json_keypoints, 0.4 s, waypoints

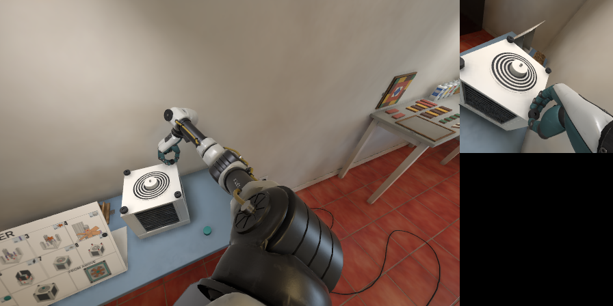R 520 -480 224, 0 0 -100, 69 72 0, 17, tips 15 31 124, 24 62 125, 6 63 125, -10 40 59, -21 40 53. Base. Head -64 42. Camera 29 -81 795, 33 -66 -67, -90 -44 0
{"arm": {"points": [520.2, -480.3, 344.3, 507.3, -493.2, 224.3, 532.5, -466.7, 224.3], "thumb": [14.9, 30.9, 123.7], "index": [24.3, 61.5, 125.0], "middle": [6.0, 63.3, 125.0], "ring": [-9.6, 40.3, 58.6], "little": [-21.3, 40.4, 53.4]}, "base": [0.0, 0.0, 0.000], "head": [-1.115, 0.734]}

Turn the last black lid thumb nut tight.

{"arm": {"points": [520.5, -480.3, 345.4, 510.2, -483.4, 225.4, 530.1, -476.0, 225.4], "thumb": [18.0, 56.4, 113.7], "index": [21.4, 48.2, 120.0], "middle": [5.1, 49.3, 119.0], "ring": [-10.1, 41.7, 56.4], "little": [-21.4, 41.6, 51.1]}, "base": [0.1, -0.2, 0.000], "head": [-1.113, 0.733]}
